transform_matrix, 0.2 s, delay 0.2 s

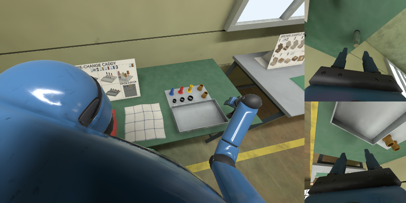R 680 -192 136, 51 0 -86, 0 100 0, 56. L 126 909 120, 9 33 -94, -97 26 0, 48. Base. Camera 88 39 760, 45 30 -84, 55 -83 0
right matrix: -0.863 -0.001 0.505 0.680 0.002 1.000 0.004 -0.192 -0.505 0.004 -0.863 0.136; gripper: 0.056
left matrix: -0.242 -0.966 0.088 0.126 -0.907 0.258 0.334 0.909 -0.345 0.001 -0.939 0.120; gripper: 0.048
base: 0.000 0.000 0.000

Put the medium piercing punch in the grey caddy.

right matrix: -0.863 -0.001 0.505 0.680 0.002 1.000 0.004 -0.192 -0.505 0.005 -0.863 0.136
left matrix: -0.242 -0.966 0.088 0.127 -0.907 0.258 0.334 0.909 -0.345 0.001 -0.939 0.108
